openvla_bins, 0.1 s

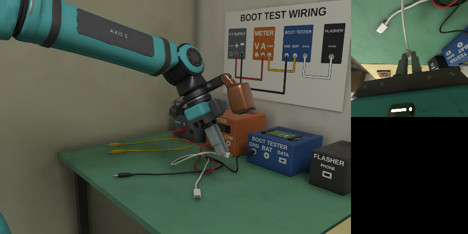R 110 78 781, 42 91 -3, 44 -18 88, 11. Camera 344, 0 -98 -22

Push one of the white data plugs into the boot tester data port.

141 129 132 128 101 122 1
